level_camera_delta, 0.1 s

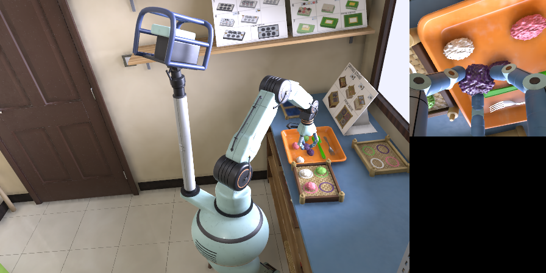R 396 1090 1334, 1 100 2, 76 -1 65, 37, tips 0 -26 146, 23 13 146, -23 13 146. Base. Camera 1181, -8 58 81, 99 14 0

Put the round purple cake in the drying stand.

R508500445499506500485t500502499i497499499m503498499 B500500500
